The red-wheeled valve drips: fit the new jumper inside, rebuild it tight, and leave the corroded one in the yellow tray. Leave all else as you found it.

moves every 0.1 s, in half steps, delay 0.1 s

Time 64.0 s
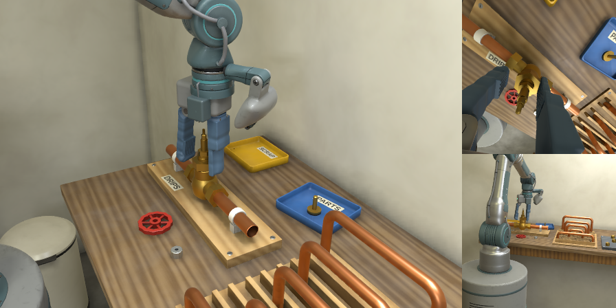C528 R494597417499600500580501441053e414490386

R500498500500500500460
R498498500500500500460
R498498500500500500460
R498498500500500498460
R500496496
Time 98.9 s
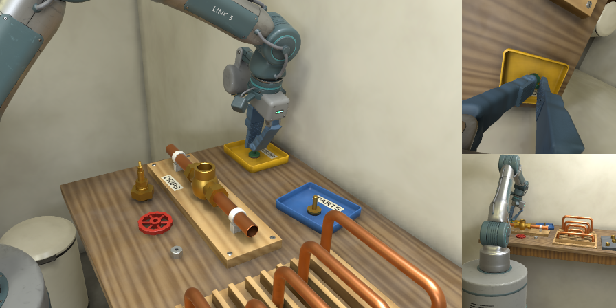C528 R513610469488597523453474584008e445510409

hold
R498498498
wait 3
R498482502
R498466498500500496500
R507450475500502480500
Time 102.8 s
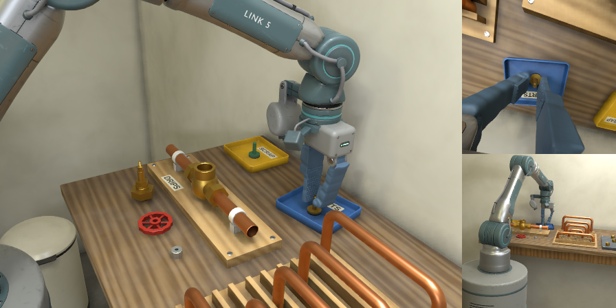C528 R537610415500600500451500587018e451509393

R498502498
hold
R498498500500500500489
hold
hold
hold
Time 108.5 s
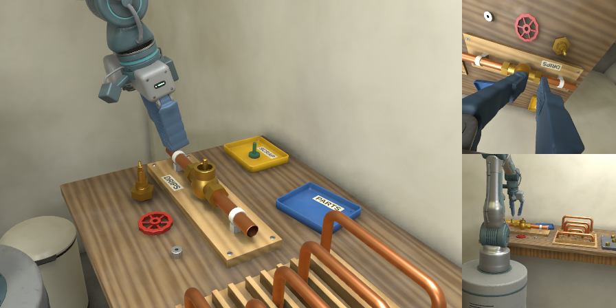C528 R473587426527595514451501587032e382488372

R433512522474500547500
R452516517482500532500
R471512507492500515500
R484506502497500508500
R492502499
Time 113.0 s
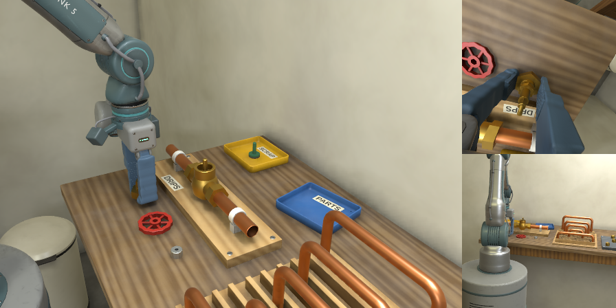C528 R457615430500600500451500587037e401488385

R503438492500438498500
R510434487498408500500
R520436484498390500500
R529440479498384500500
R535446476498382500500
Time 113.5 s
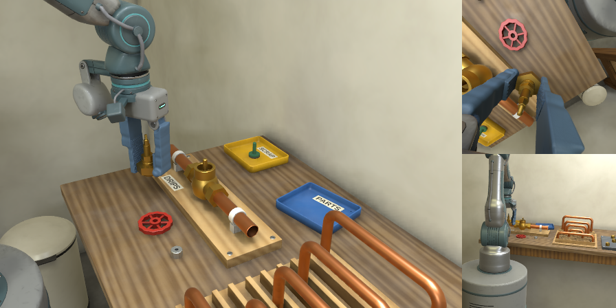C528 R460600428500600500407500537037e394487380

R541448475498382500500
R551450474498382500500
R562454471498382498500
R578460467498390498500
R587470466498404498500
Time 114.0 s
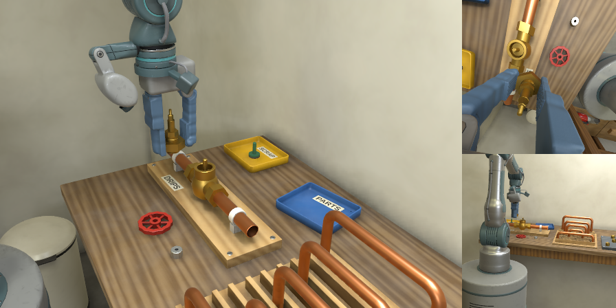C528 R471589422499600500415500448037e395487379

R572492472498438498500
R544512483498470498500
R521516492500490498500
R508508497
R502502498
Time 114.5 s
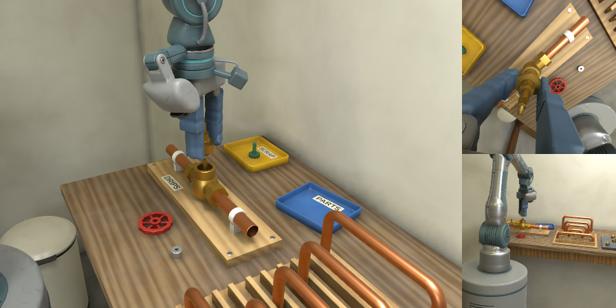C528 R487589416500600500449500414037e405488383

hold
hold
hold
R500506500500498500500
R500516500
R498520498
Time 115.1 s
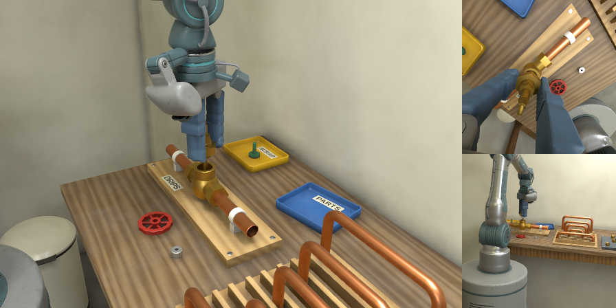C528 R487590416500600500450500414037e406489383

R498518498
R498516500
R498516500
hold
R500502500
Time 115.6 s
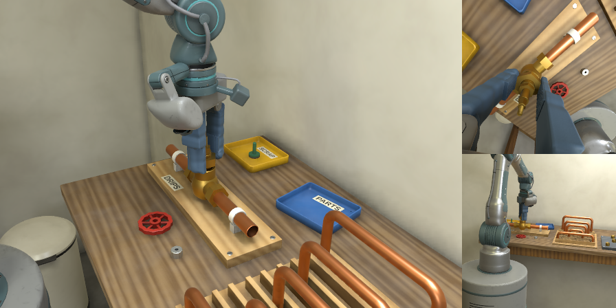C528 R487595416499600500450500413037e408489384

hold
hold
R493498507500548498500
R486498514500598498500
R488498521500624498500
R491498523500626498500
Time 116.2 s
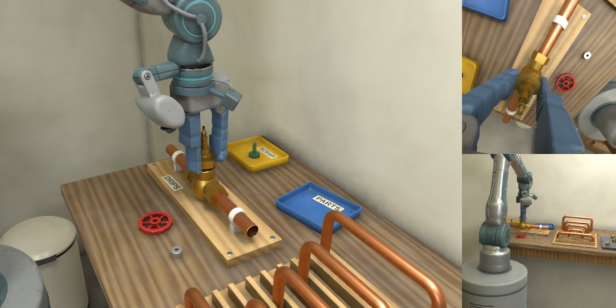C528 R486595418500600500419499442037e407489384

R497498524500626498500
R503498525500626498500
R509498523500626498500
R514498522500626498500
R518498518500626496500
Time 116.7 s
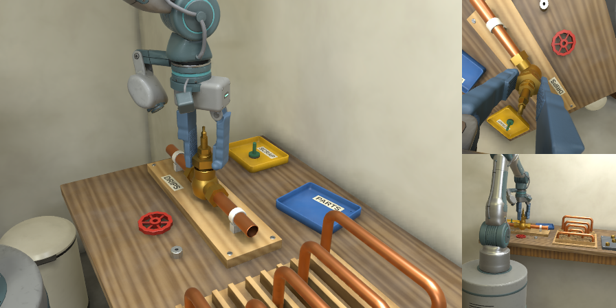C528 R485595422499600499411500545037e408489385

R522498515500626496500
R525498509500626496500
R528498503500624496500
R529498497500624496500
R527498493500626496500
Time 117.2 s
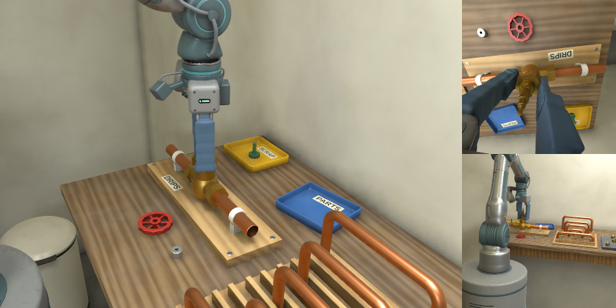C528 R489596425499600500499500600037e412490388

R526498487500626496500
R522498482500626496500
R519498478498624496500
R513498475498624496500
R507498473498626498500
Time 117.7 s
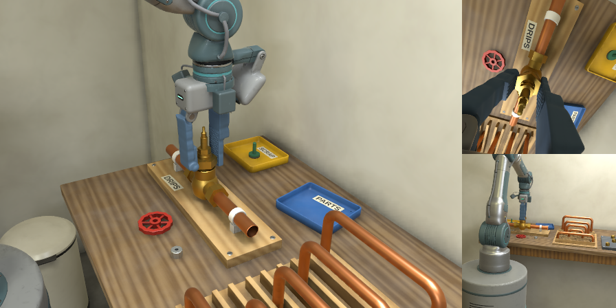C528 R494596423499600500588501547037e415491388

R503498472498626498500
R497498473498626498500
R495498477498618498500
R496498485498578498500
hold
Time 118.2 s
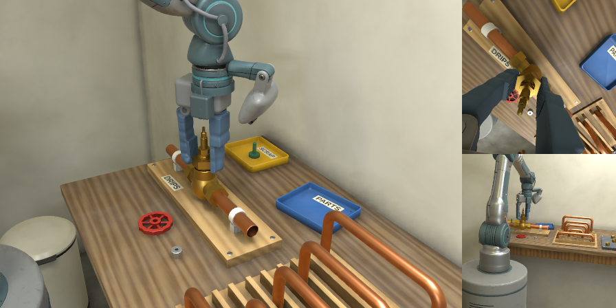C528 R494596418500600501585501447037e414490386

R500498496498506498500
R500498496
hold
R500498496498500500516
hold
hold
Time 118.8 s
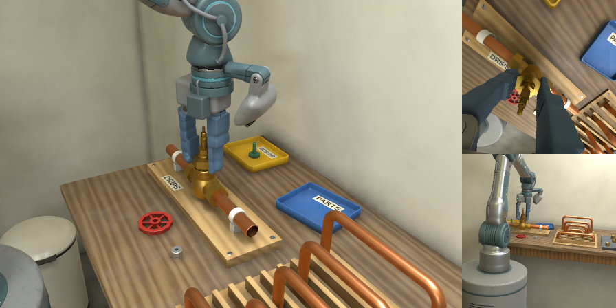C528 R493596418499600500581501442038e413490386

hold
hold
hold
R502496500500490498500
R512496503500472500500
R515494510500442500500
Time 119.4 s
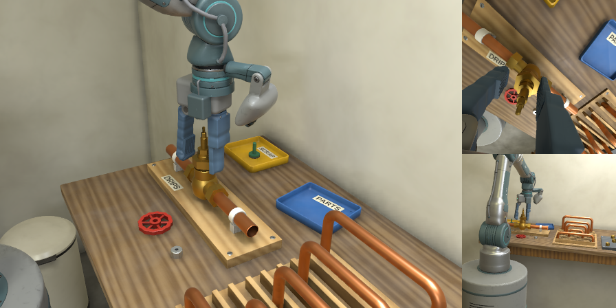C528 R494596418500600500582500443053e413490386

R512496518498408500500
R501496524498382500500
R493498527500374500500
R489498527500372500500
R483498522500372500500
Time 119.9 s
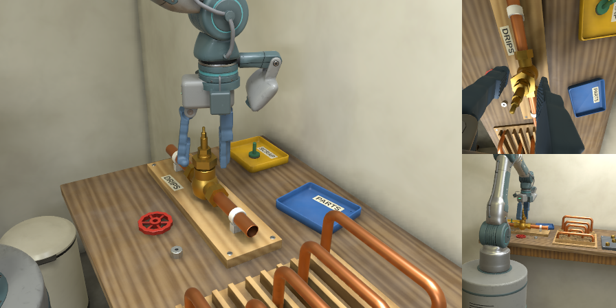C528 R496595422500600499598500519053e416491388

R480498520500372500500
R474498513500374502500
R473498509500374502500
R470498502500374500500
R470498497500372500500
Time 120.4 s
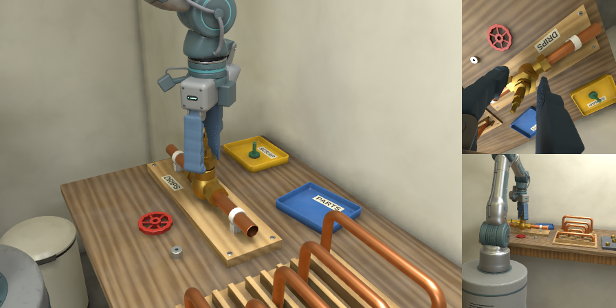C528 R491595427500600499526501596053e413491388

R471498489498372500500
R476498485498372502500
R478498479498374502500
R485498476500374502500
R489498473500374500500
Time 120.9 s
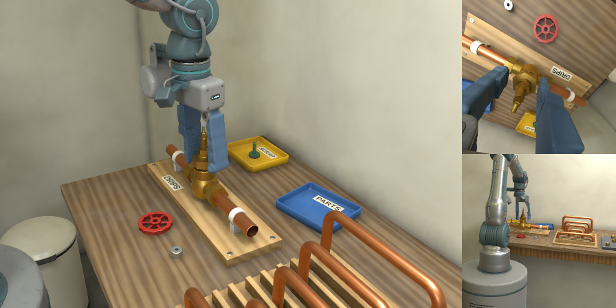C528 R485595424500600499425501567053e408489386

R495496471498372500500
R499498472498372500500
R507498473498372502500
R513498475498374500500
R516498480498374500500
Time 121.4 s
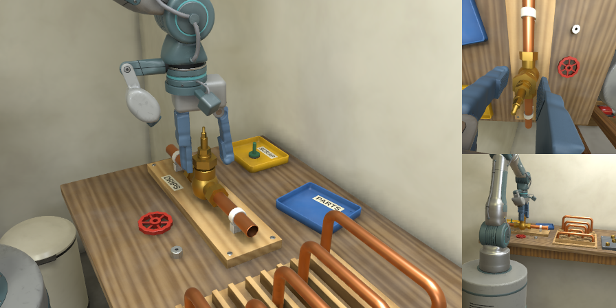C528 R484595418500600500404500474053e406489383

R518498484498372500500
R519498492498386500500
R516498504500414500500
R507498509500448500500
R501500506
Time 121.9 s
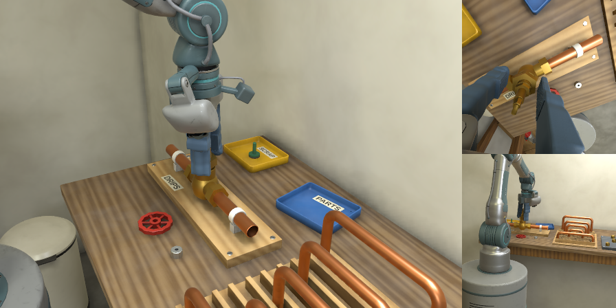C528 R489595415500600500480500402053e409489384

R498498502500494498500
R498498500
hold
R498498500500502500460
R498498500500500500460
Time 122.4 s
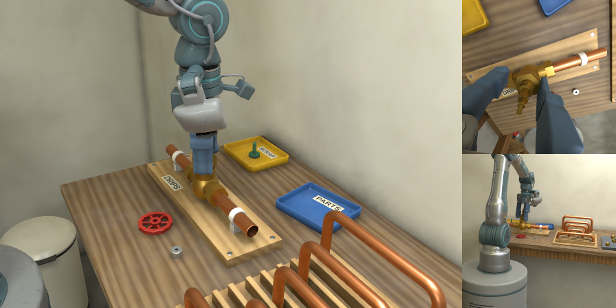C528 R489595416500600500490500400053e409489384

R498498498500500500460
R498498498500500500460
R498498498500500500490
R498498498500500500490
R496498498500508500490
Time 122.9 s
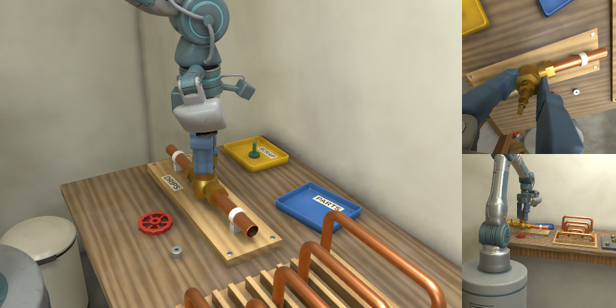C528 R489595416500600500490500400037e409489384

R490498503500550500500
R481498506500594500500
R480498512500620500500
R482498516500624500500
R488498521502626500500
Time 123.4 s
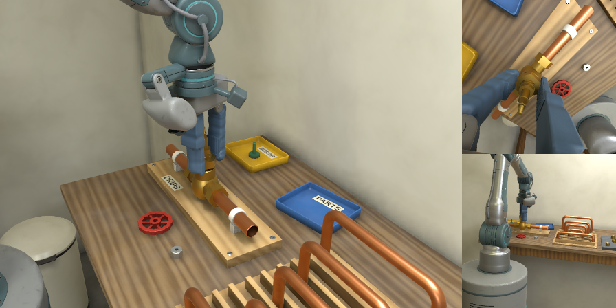C528 R487595417500600499433500426037e408489384

R491498523502626498500
R497498524502626498500
R503498525502624498500
R509498523502624498500
R514498522502626498500
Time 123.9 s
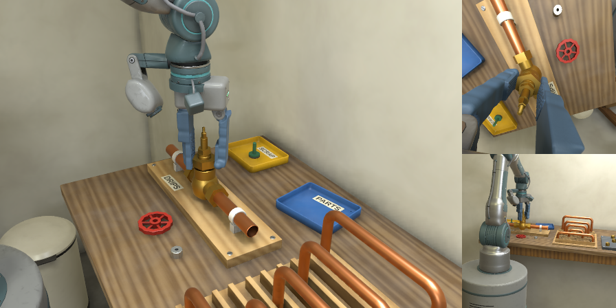C528 R485596421499600499403500526037e408489385

R518498518502626496500
R522498515500624496500
R525498509500624496500
R528498505500624496500
R528498499500624496500
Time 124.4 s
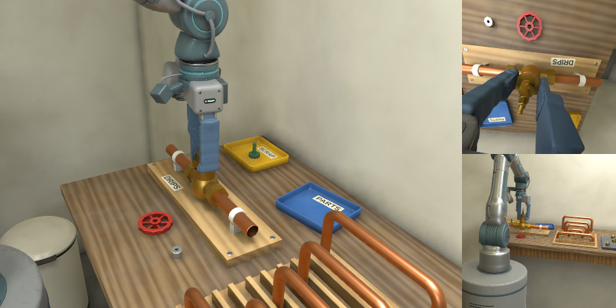C528 R488596425499600500478500598037e412490387

R527498493500624496500
R526498487498626496500
R522498482498626496500
R519498478498624496500
R513498475498624496500
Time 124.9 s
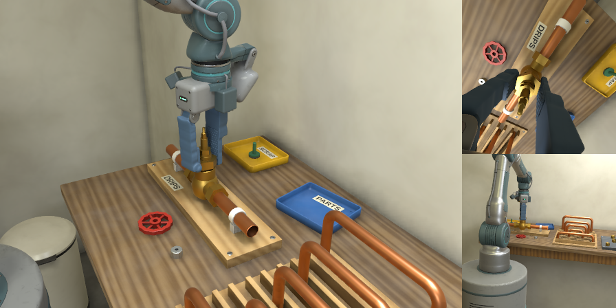C528 R492596424499600500569501572037e415491388

R509498473498624498500
R503498472498626498500
R499498474498626498500
R495498477498616498500
R496498485498576500500
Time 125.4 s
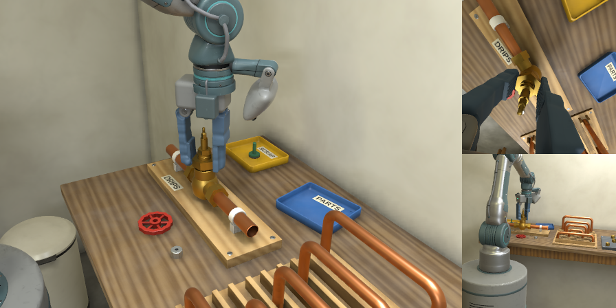C528 R494596419500600501592501462037e414491386

R497498492498532500500
hold
hold
R500498496498500500516
hold
hold
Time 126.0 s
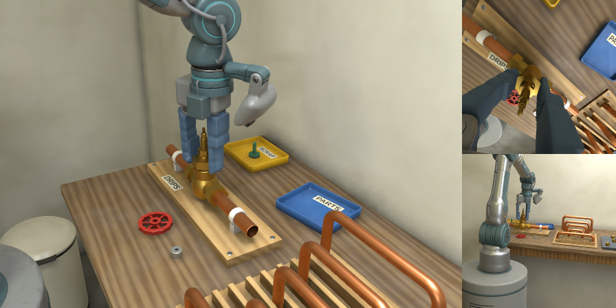C528 R494596418500600501581500442037e413490386

hold
R498498500498498500500
R506496501500482500500
R514496504500458500500
R515496512500422500500
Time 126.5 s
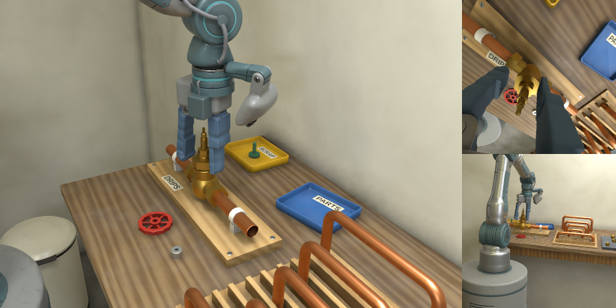C528 R494596418500600500584500445053e414490386

R505498523498392500500
R497498528498376500500
R491498527500374500500
R487496523500374500500
R481496522500372500500
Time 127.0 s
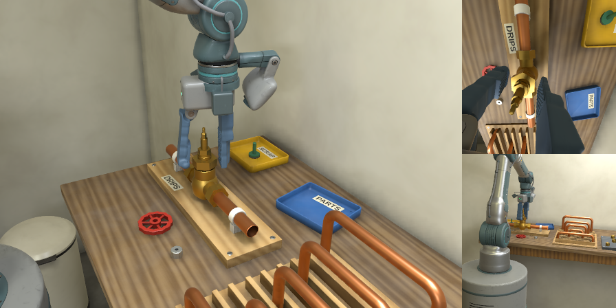C528 R496596423500600499595500530053e416491388

R476498517500372500500
R473498511500374502500
R471498505500374502500
R472498501500372500500
R471498493500372500500
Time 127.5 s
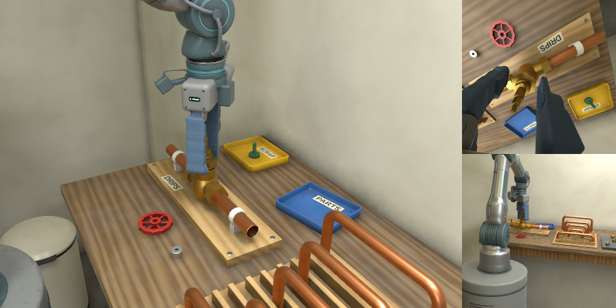C528 R490596427500600500516500599053e413490388

R471498487498374500500
R476498481498374502500
R482498480498372502500
R487498474498372502500
R491498473500374500500
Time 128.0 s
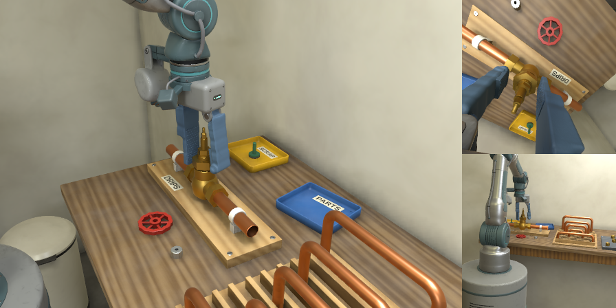C528 R484596424500600500419500558053e408489385

R497496471500374500500
R503498472498372500500
R511498473498372500500
R515498478498372500500
R518498482498374500500
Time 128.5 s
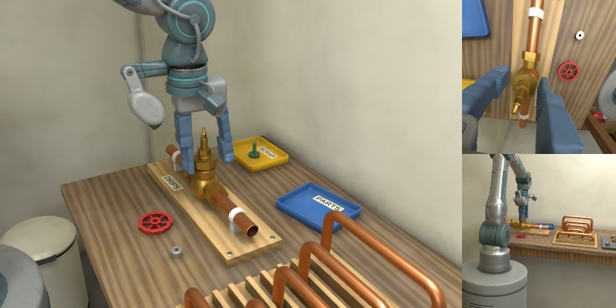C528 R485596417500600500412500453053e406489383

R518498488498378500500
R516500498498400500500
R511498505498430500500
R505498507500464500500
R500498504500486500500
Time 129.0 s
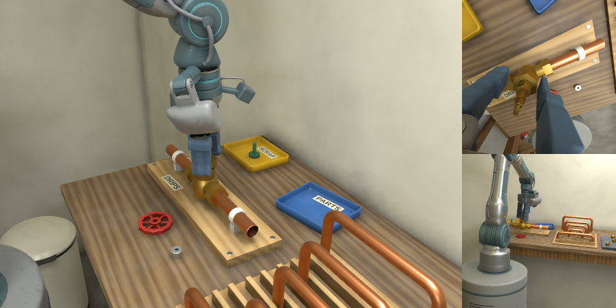C528 R489596415500600499484499401053e409489384

hold
hold
hold
R498498498500502498460
R498498498500500498460
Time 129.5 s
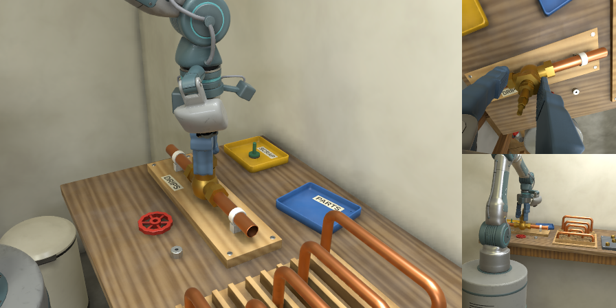C528 R489596416500600499490499400053e410489384

R498498500500500500460
R498498500500500500460
R498498498500500500463
hold
R494498499500526500500
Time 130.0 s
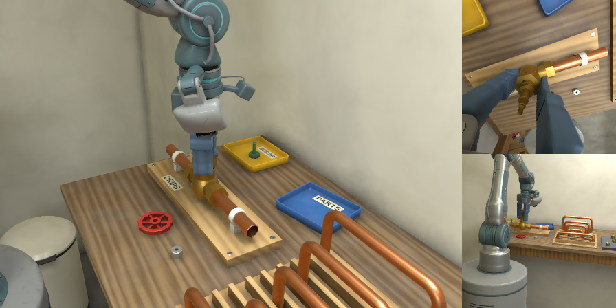C528 R489596416500600500490500400037e409489384

R485498504500572500500
R481498510502610500500
R480498514502624500500
R484498518502626498500
R490498521502624498500
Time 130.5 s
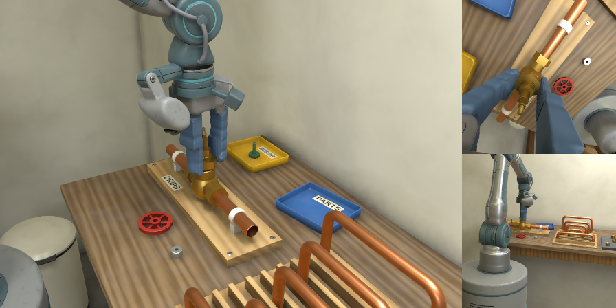C528 R486596417500600499425499434037e408489384

R495498524502624498500
R501498526504626498500
R505498525502626496500
R511498523502626496500
R518498522502624496500
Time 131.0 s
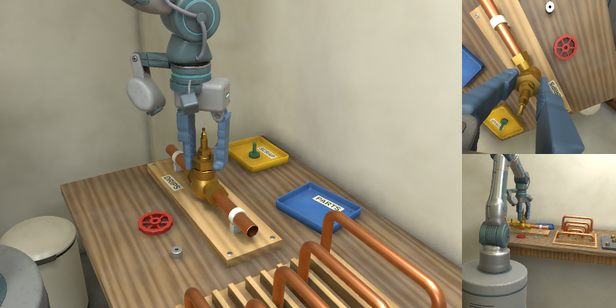C528 R485596422499600498407499537037e409489386

R522498519503624494500
R525498513503624494500
R527498507501624494500
R530498501500624496500
R529498495500624496500
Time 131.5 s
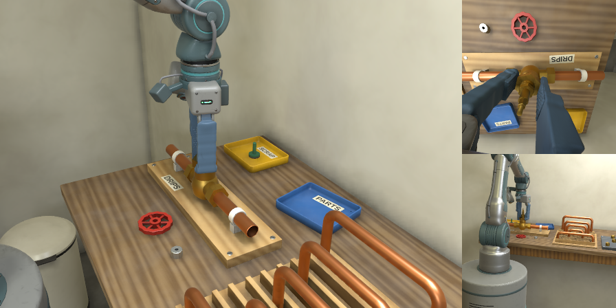C528 R488596425498600500490500599037e412490387

R527498489498624496500
R526498485498624496500
R522498480498624496500
R517498476498624496500
R511498473496624498500
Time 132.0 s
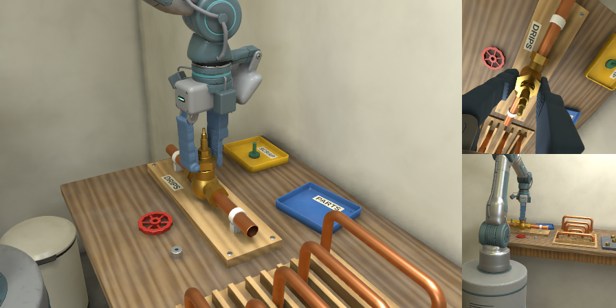C528 R493596424499600501583500555037e415491388

R505498470496624498500
R501498472498624498500
R495498473498624500500
R494498479498598500500
R495498487498552500500
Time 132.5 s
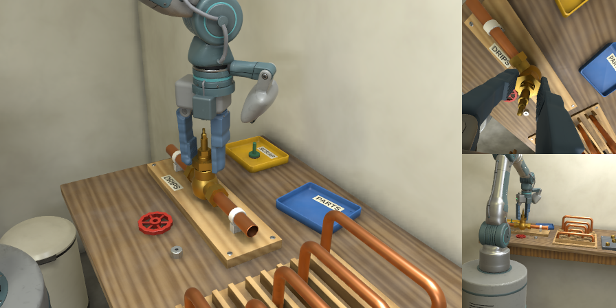C528 R494596419500600501588500452037e414490386

hold
hold
hold
R499498494498498500516
hold
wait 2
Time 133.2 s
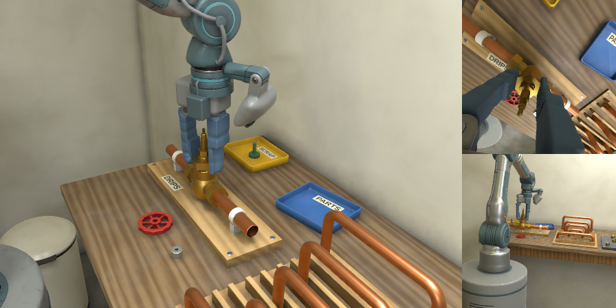C528 R494596418500600500581500441038e413490386

hold
hold
R504496502500490500500
R512496503500472500500
R515496510500442500500
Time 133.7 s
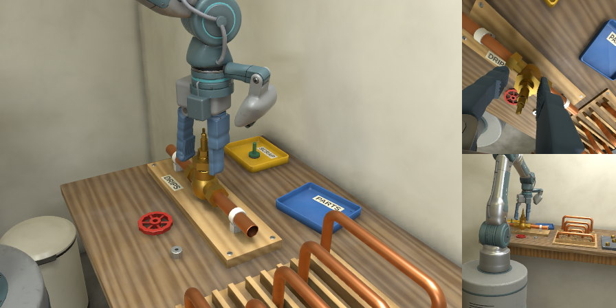C528 R494596418500600500582500443053e414490386

R510498517498406500500
R501498524498382500500
R493498527498374500500
R489496525500374502500
R483496522500372502500
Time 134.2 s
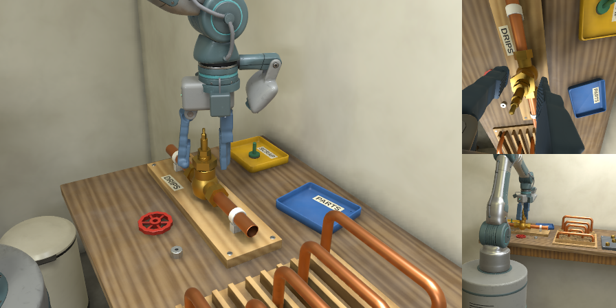C528 R496596422500600499598500519053e416491388

R480498520500372500500
R474498515500372500500
R471498509500374500500
R471498503500374502500
R472498495500374502500
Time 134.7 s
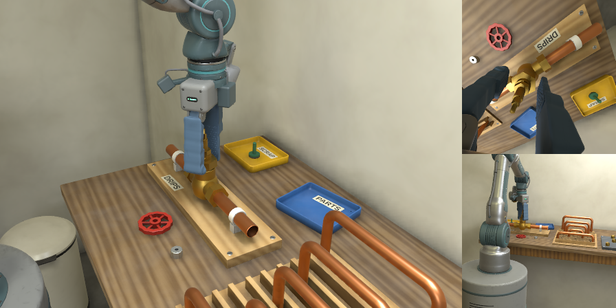C528 R491596427501600499526500597053e413491388

R473498489500372502500
R474498485500372500500
R478498481498374500500
R483498476498374500500
R489498473498372502500
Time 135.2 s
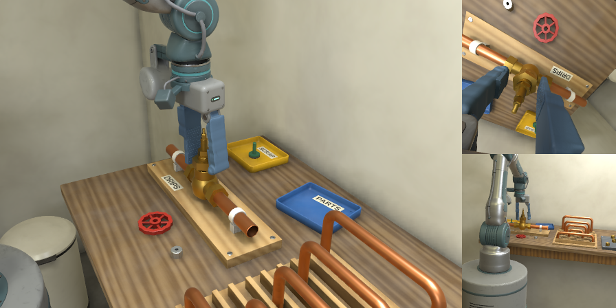C528 R485596424501600500426500567053e408489386

R495498471498372502500
R499498472498372500500
R505498472498374500500
R511496475498374500500
R518498480498372500500
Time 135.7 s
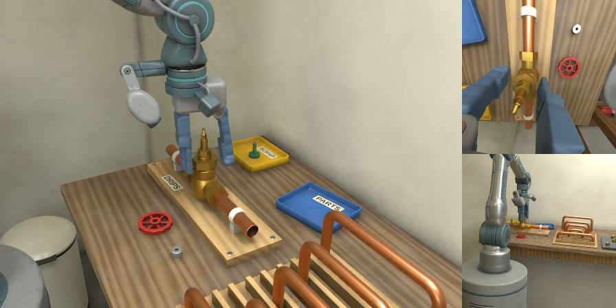C528 R484596417500600500407500463053e406489383

R520498484498372500500
R517498492498388500500
R514498504498414500500
R509500509500448500500
R503500506500476500500
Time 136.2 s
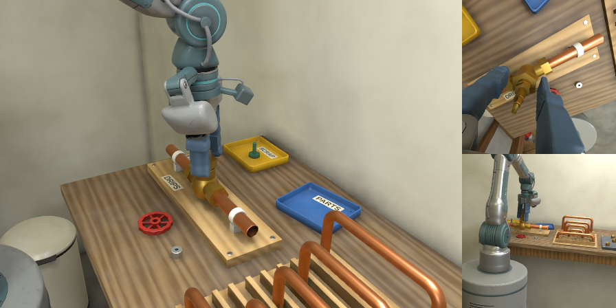C528 R489596415500600500480500402053e409489384

hold
hold
R498498500500502500460
R498498500500502500460
R498498500500500500460
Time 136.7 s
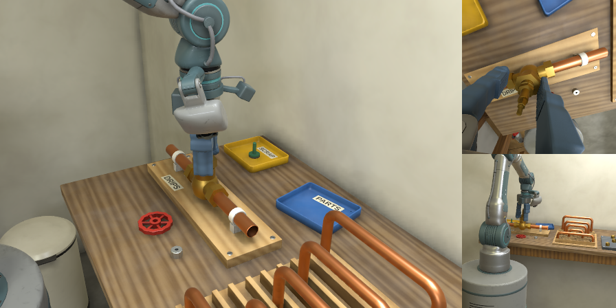C528 R489596416500600500490500400053e410489384

hold
R498498498500500500462
hold
R496498500500508500500
R490498503500548500500
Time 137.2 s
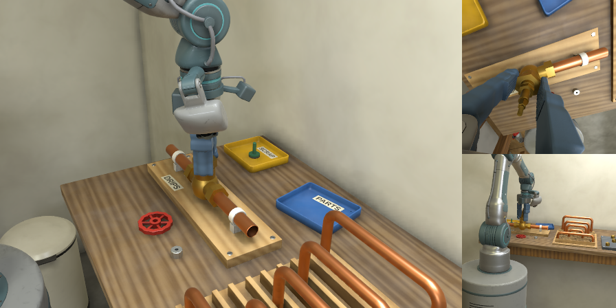C528 R489596416500600500490500401037e410489384

R481498506500594498500
R480498512502620498500
R482498516502624498500
R486498520502626500500
R491498523502626498500
